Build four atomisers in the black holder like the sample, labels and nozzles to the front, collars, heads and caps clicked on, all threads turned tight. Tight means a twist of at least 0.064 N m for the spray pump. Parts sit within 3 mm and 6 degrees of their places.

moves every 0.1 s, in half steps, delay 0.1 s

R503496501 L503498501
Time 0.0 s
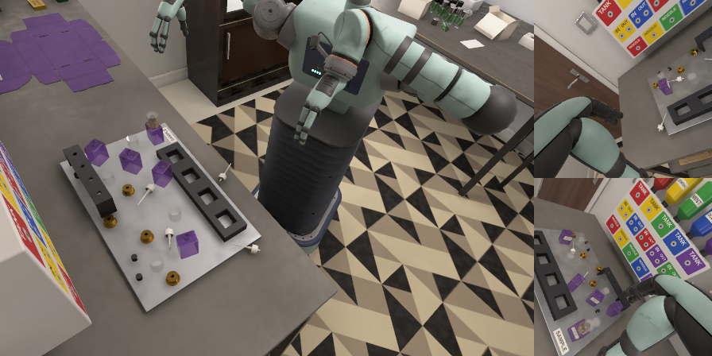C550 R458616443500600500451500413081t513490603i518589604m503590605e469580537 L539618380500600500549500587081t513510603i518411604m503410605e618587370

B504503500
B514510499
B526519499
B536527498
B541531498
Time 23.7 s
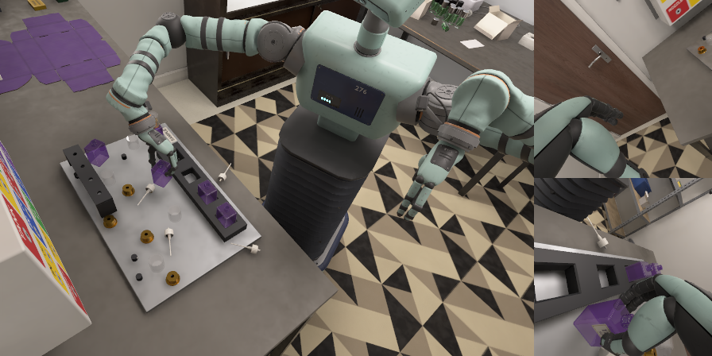C550 R455679391490597476592500461030t513518604i520560605m505560605e451629479 L585617338500600500550500587081t513510603i518411604m503410605e668593349

R502494503t501516496i499491498m500492497
R502476503
R503456501500502500500
R510452501500518500500
R515458502500534500500
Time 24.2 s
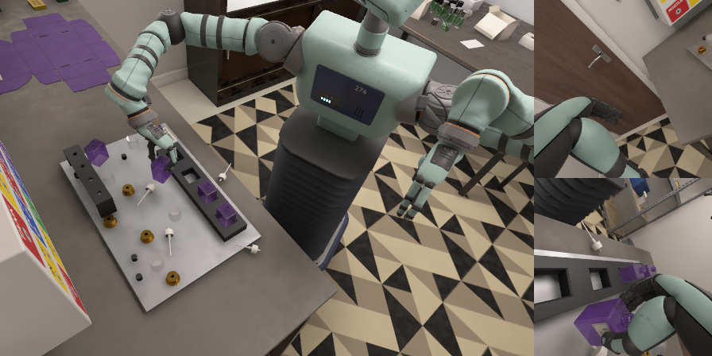C550 R455672392488597477590500456029t513518604i520560605m505560605e450625481 L585617338500600500550500587081t513510603i518411604m503410605e668593349

R521468504500550500500
R521480504500562500500
R520488502500566500500
R520492502500568500500
R520492502500568500500
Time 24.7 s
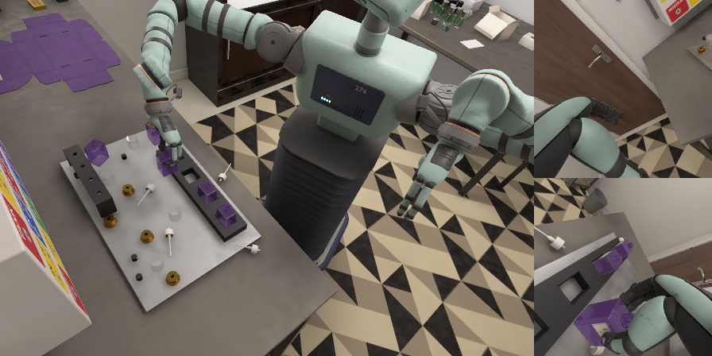C550 R460668392477597488552501415029t513518604i520560605m505560605e453612488 L585617338500600500550500587081t513510603i518411604m503410605e668593349

R519494500500566500500
R517496501499568498500
R516496500497568499500
R516496500498568501500
R517498501500570500500
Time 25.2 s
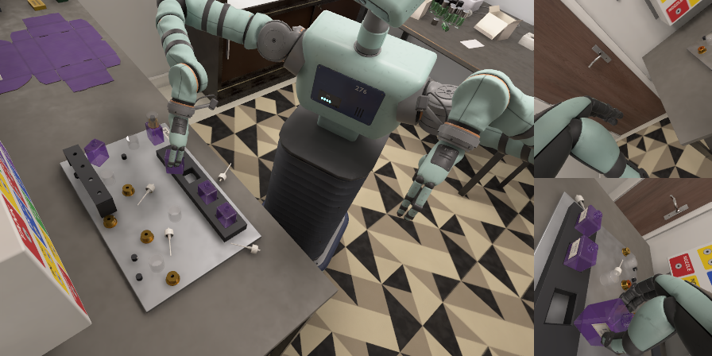C550 R464667393474597503491501400029t513518604i520560605m505560605e451615484 L585617338500600500550500587081t513510603i518411604m503410605e668593349

R519498500500570500500
R519500500500570500500
R523504503500568500500
R525506503500564500500
R527508502501550502500
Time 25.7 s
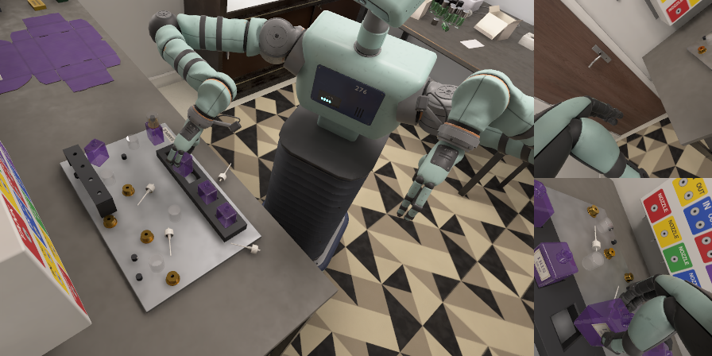C550 R470669393481597517434500425029t513518604i520560605m505560605e449624464 L585617338500600500550500587081t513510603i518411604m503410605e668593349

R525510503503534501500
R516506504502518499500
hold
hold
hold
